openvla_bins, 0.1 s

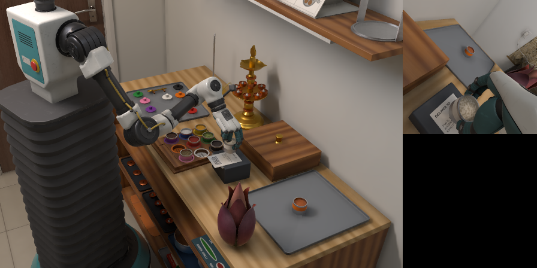R 111 32 1727, -1 83 55, 67 42 -62, 43, tips 15 15 124, 24 73 125, 6 73 125, -10 42 56, -22 41 51. Base. Camera 1924, 2 -83 -56

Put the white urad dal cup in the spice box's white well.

115 121 139 129 120 123 75 128 128 128 128 128 128 128 128 128 128 128 128 128 128 128 128 128 128
